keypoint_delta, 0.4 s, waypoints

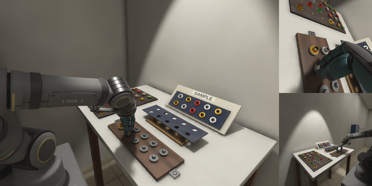R -42 334 467, 0 100 0, 24 0 97, 9, tips 13 26 105, 18 49 106, 3 48 105. Base. Camera 359, 0 38 93, 100 0 0

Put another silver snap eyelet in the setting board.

R500501500499499495502499506t500497500i500502500m500504500 B500500500
